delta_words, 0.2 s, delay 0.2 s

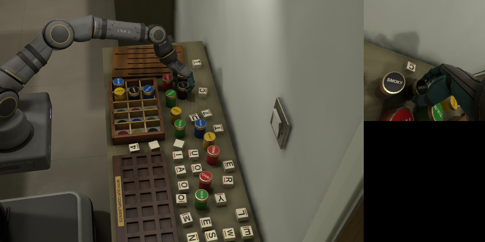R 33 1084 1150, 0 100 0, 86 0 -51, 36, tips 13 15 105, 18 63 106, 3 63 106. Base. Camera 1139, 2 74 67, 100 -3 0

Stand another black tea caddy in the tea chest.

R up 5 close 17t500506499i500494499m500496499 B500500500
